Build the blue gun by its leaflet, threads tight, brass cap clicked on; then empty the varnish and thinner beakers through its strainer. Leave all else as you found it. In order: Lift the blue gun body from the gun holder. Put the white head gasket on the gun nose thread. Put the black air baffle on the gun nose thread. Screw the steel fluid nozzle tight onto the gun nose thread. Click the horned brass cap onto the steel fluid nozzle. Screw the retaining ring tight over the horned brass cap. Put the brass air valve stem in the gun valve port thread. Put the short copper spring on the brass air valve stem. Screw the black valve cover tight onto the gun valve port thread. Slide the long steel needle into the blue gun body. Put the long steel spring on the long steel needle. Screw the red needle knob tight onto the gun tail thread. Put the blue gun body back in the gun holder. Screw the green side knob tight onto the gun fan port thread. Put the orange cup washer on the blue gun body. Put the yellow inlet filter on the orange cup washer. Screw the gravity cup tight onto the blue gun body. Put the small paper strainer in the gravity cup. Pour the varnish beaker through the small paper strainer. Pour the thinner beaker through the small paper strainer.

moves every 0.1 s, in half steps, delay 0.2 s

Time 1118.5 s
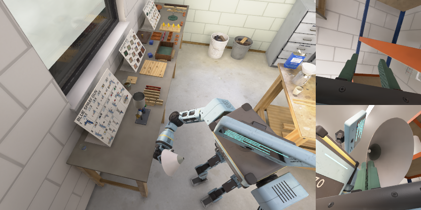C553 R532750344552422464422475443002e537779432 L555780232402521495505500400043e663804275

R538490487505494536500e471468497
R537494490505494536500
R534498491506496537500
R532500492506496537500
R530502493506496537500
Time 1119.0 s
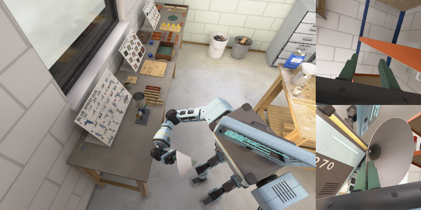C553 R542748341575444464436455437002e530771432 L555780232402521495505500400043e663804275

R528506492505496536500
R524508494505498536500
R521510496504500538500
R516512496503500537500e481464503
R513514495503498537500
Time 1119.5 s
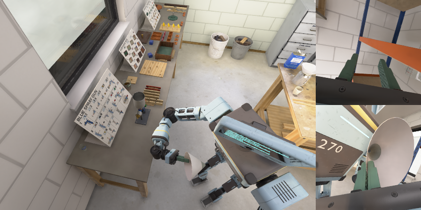C553 R550749339590475465457440433002e526764432 L555780232402521495505500400043e663804275

R509514495501498538500
R507514496501500538500
R504514498501502538500
R499514498501502538500
R496514497501502538500
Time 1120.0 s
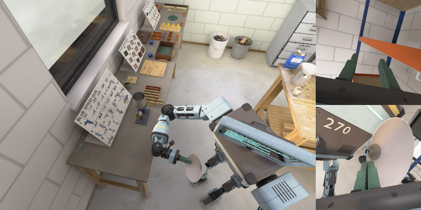C553 R553753338593508465480430432002e522755432 L555780232402521495505500400043e663804275

R494514497501502536500
R489514497499502537500e488466504
R485512497499502537500
R483508498499502537500
R480506497499502537500
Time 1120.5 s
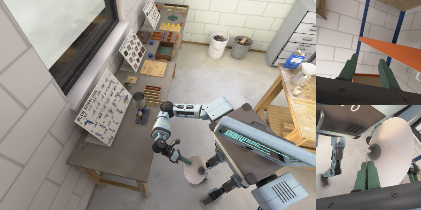C553 R551757337584540463505427432002e519747433 L555780232402521495505500400043e663805275

R478506496497504538500
R476504497497504538500
R473500496497504538500
R470498495496502536500
R469496496494502537500
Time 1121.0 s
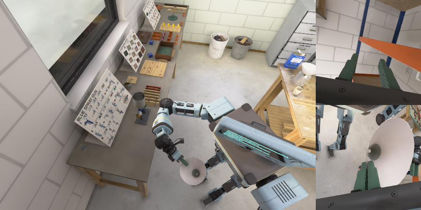C553 R545759336562567459530432433002e517740433 L555780232402521495505500400043e663805274

R467492497494504537500e499468507
R470490498495504534500e499468507
R476490497496502527500
R485494497498502517500
hold
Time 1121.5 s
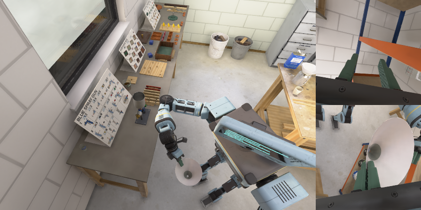C553 R537757335539580455548441435002e517733435 L555780232402521495505500400043e663804275

hold
hold
hold
B501497498
B501494495
B501491493
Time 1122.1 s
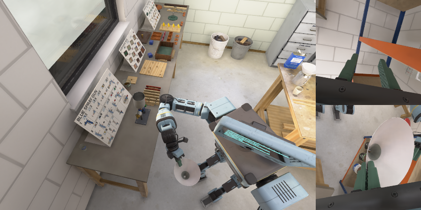C553 R536756335534582454550443435002e517732435 L555780233402521496504500400043e663804275

B502489492
B502486490
B503483487
B503480485
B503478483
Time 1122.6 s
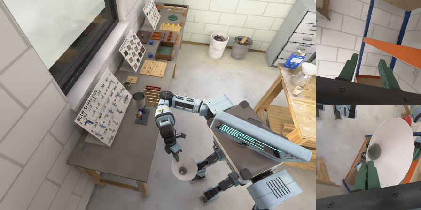C553 R532756344533582453547443433002e516732445 L547780241402521499501500400043e657804280

R499500503 B503476481
B504473480
B505471479
B505469477
B504468475
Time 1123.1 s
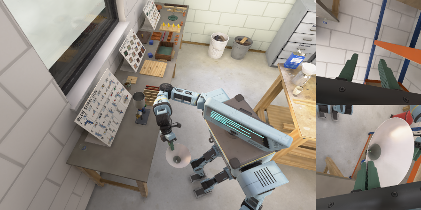C553 R524756364529582451543443430002e516732465 L532780260402521506494500400043e644804290

B504466474
B505465473
B505463472
B505462471
B506461471
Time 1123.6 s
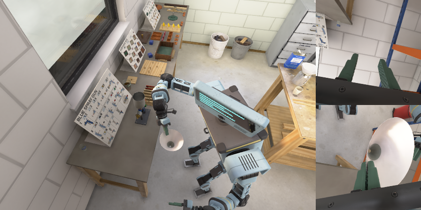C553 R516756394524582448534443426002e519732493 L512780290404521517483500402043e629804306

B506461470
B505461470
B505460470
B506460470
B506461470
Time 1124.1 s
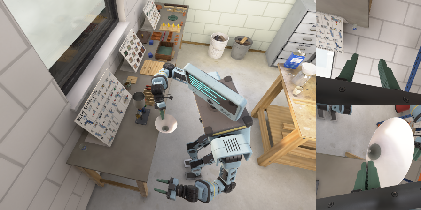C553 R511756423518582445527443423002e525732524 L497780320406521527473500404043e613804325

B505461470
B505462471
B505463472
B505464473
B505466474
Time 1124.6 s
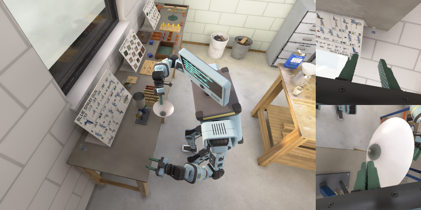C553 R509756458511582444517443420002e534732554 L483780357410521538461500408043e599804346

B505467475
B505469476
B504471478
B504473479
B504475481
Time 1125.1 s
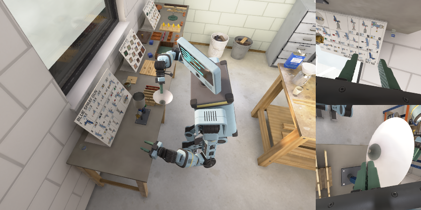C553 R510756482507582443510442419002e545732577 L475780383413521545454500411043e590804365

B503477483
B503479485
B503482486
B502485488
B502488491
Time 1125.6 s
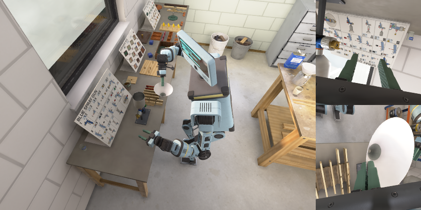C553 R513756500503582443505442418002e553732593 L472780404416521551448500415043e585804378

B502491493
B501494495
B500496497
hold
hold
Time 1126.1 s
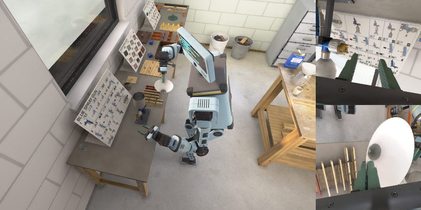C553 R514756506501582443503442418002e557732599 L470780412418521553446500416043e583804383

hold
hold
hold
R491470491500504500500
R481438481500508500500
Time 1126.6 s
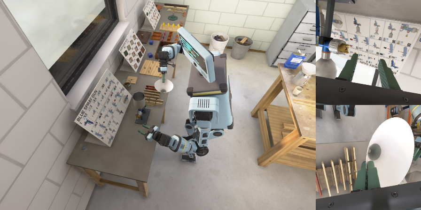C553 R514756506501582443503443418002e557732599 L470780412418521553446500416043e583804383

R471416470500510500500
R462408466500512500500
R456406460500514500500e452440455
R454410454500514500500e454436450
R448418448500512500500
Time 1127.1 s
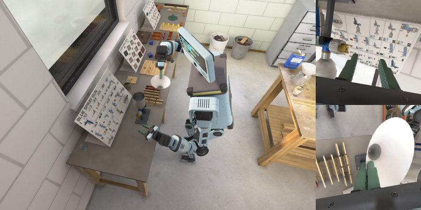C553 R506735498496582443495443418002e546721590 L470780412418521553446500416043e583804383

R442424445500512500500
R436430438498514501500
R432442434498514501500
R427456430498514501500
R425466429498514501500
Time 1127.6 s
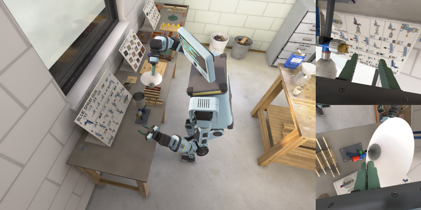C553 R490715483490582444485443419002e533706571 L470780412418521553446500416043e583804383

R429478433498512501500
R438488442499510503500
R456494460499508503500
R474500475
R486502489
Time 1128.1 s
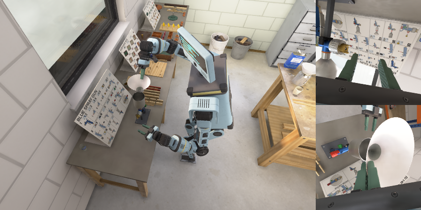C553 R473709466484582445477442422002e526699549 L470780411418521553446500416043e583804383

hold
hold
hold
R502522499
R504542498
R504552498501502497500
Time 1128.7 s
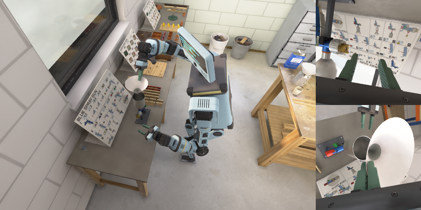C553 R471709464483581445477442422002e526700548 L470780412418521553446500416043e583804383

R504548498e498518514
R504540498
R502532499
R502528499
R500526500
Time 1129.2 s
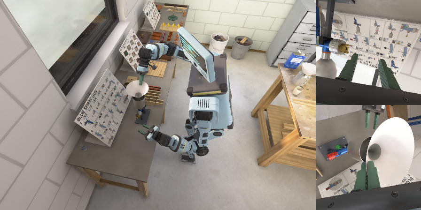C553 R472723464484582445475443422002e525706551 L471780412418521553446500416043e583804383

R500524500
R500522500
R500514500
hold
hold
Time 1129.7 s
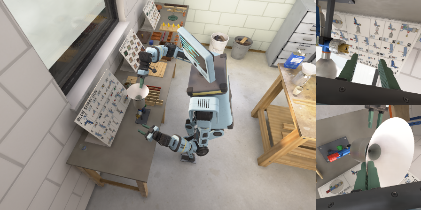C553 R472728464484582445475443422002e525709553 L470780412418521553446500416043e583804383

R500500500500498500528
hold
hold
hold
hold
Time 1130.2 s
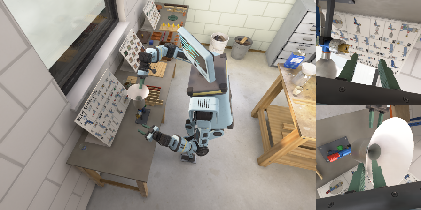C553 R472729464484582445476443422030e525709553 L470780412418521553446500416043e583804383

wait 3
R503478514 L497496499486500507540
R509458529 L493492499472502515540
R513448538500502500500 L494490501465504516540
R519454540499506498500 L494492501465504516540
R531468551495514491500 L493492499467502515531
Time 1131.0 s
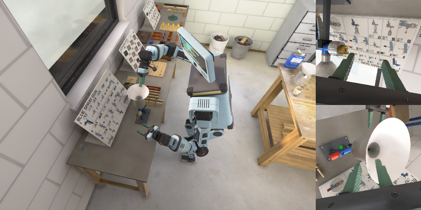C553 R473723468484582445476443422030e526706556 L470779412417522551445485418072e582804380

R546484566493520486500 L493492499467502515500
R559496578490526485500 L493490499465504516500
R566500583489528483500e554510596 L493490499464504514500
R568504584490528480500e562514594 L494492501466504513500
R568506584489528479500e569516588 L495492498466504513500
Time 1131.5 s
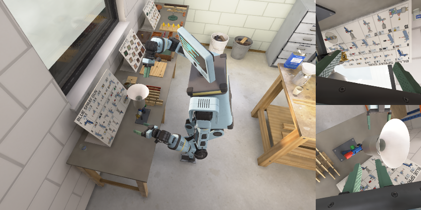C553 R485717485482580443457441431030e537706576 L468777411415526546448451430110e578802375

R568508584487528480500 L495490498466504513500
R568510584487528480500 L493492499465506511500
R571510585489528479500 L493492499465506511500
R570510583489526479500 L493490499465506511500
R568512582487526480500e606520560 L495490498465506511500
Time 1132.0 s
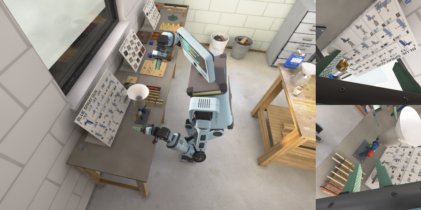C553 R505719510480577439428446456030e558712599 L466774411413530540453424456110e574799368

R568512584486528478500 L495492498465506511500
R568510584488528477500 L495492498465506511500
R568512584489526479500 L493490499464506510500e478478471
R569512581489526479500 L493490499464506510500e475476470
R570512583488526477500 L495490498464506510500e477476469
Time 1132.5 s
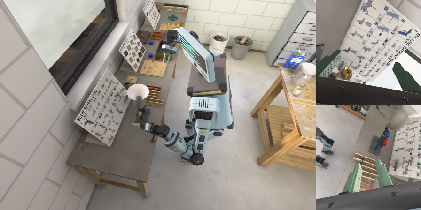C553 R522722531479574436412457480030e589718612 L464772411412533535459410483110e569794361

R570514583488524477500 L495492498464508510500e476476472
R568512584486524478500 L495490498463508508500e475474473
R568512582486526478500 L495490498465508507500e475472474
R568512582488526477500 L495490498465508507500e475472474
R569514581488524477500 L494492497465508507500e473470474
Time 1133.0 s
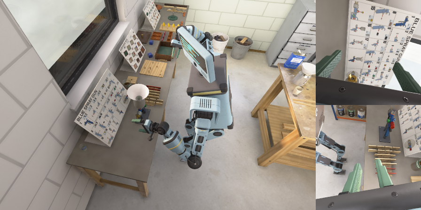C553 R541725554477570433403475507030e623721611 L463769411412537529467407518110e562787353

R566514579488522477500 L495490498465508507500e473468474
R556510568490520480500 L495490498465508507500e472466476
R543508552493514486500 L493488499463508506500e470464477
R526506534494508489500 L495492498464510505500
R515504519499506494500 L495490498464510505500
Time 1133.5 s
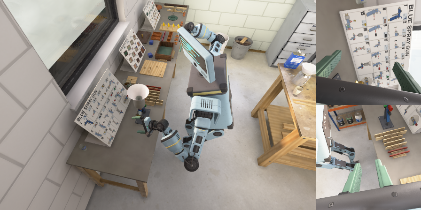C553 R559728575475567430405497530030e643722604 L461766411411540522476419553110e555778346

L495492498463510503500
R501500502500500500500 L495488498463510503500
L496490497465510502500
L496490497465510502500
L495490498465510502500
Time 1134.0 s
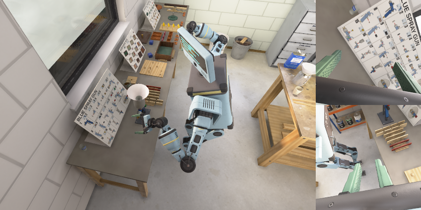C553 R561729578475567430405500533030e644722603 L460764410411543516486441579110e548768342

L495488498465510502500
L496488497465512502500
L496488497465512502500
L496490497464512501500
L497490499464512501500
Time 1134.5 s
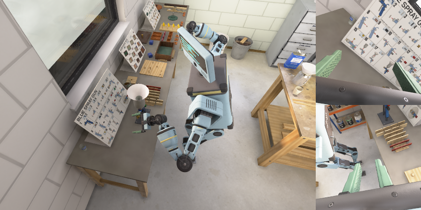C553 R561729578476567430405500533030e644722603 L459761410412545511495467594110e542761340

L497490499464512501500
L499488498465512498500
L498488496465512498500
L498488496465512498500
L499490498465512498500
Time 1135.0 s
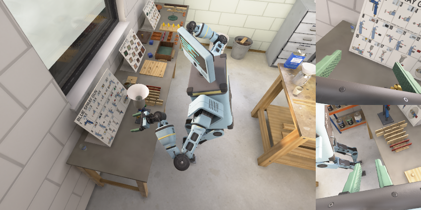C553 R561728578476567430405500533030e644722603 L458758409413548505507504600110e536756341

L499488498465512498500e481482503
L499488498467512497500
L498488496467512497500
L501490497466514495500
L501490497464514496500
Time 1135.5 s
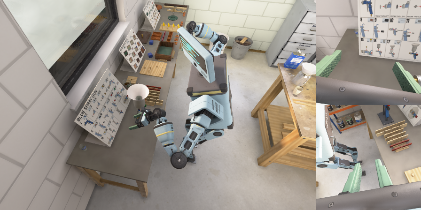C553 R561729578476567430405500533030e644722603 L458755409414550499518533593110e531752342

L503490496466512495500
L503490496466512495500
L504488498466514495500
L505488497466514495500
L506490495467514492500
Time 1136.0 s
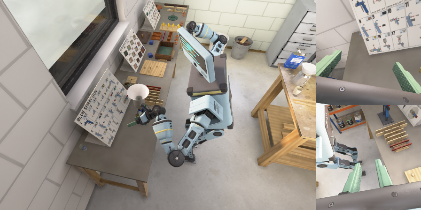C553 R561728578476567430405500533030e644722603 L458752408415552492530560574110e528749343

L506492495467514492500
L506492495467514492500
L509492495467514492500
L509492495467514492500
L509494495469514492500
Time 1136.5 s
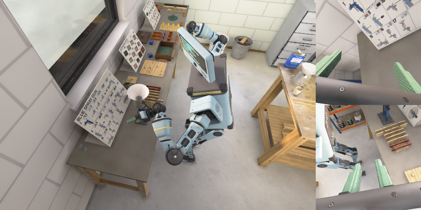C553 R561728578476567430405500533030e644722603 L460749406417554486544578544110e525745344

L505496497481508494500
hold
hold
L505498497487506496500
L509496495473512491500
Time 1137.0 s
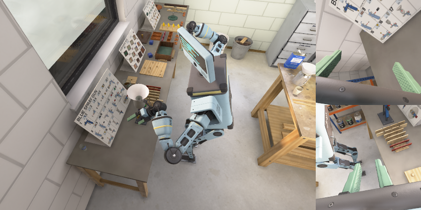C553 R561728578476567430405500533030e644722603 L461749406419555483550582528110e524744345

L511494494468516490500
L512498496468516490500
L512498494468516490500
L512498494467516488500
L512496494467514488500
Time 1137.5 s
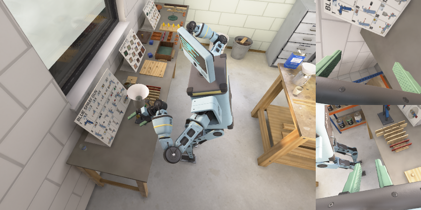C553 R561728578476567430405500533030e644722603 L464748405421557478558581501110e522741345

L512498496469514489500
L512500496468516487500
L511500494468516487500
L511500494470516486500e497484499
L512500494470516486500e499474498
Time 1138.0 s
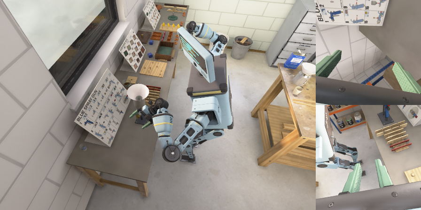C553 R561728578476567430405500533030e644722603 L467747403423558472564570468110e521739346

L512500494470514486500e496464497
L513500495469516484500e496458497
L513500495469516484500e498460496
L513500495472516485500e500462500
L511500494471516483500e500462500
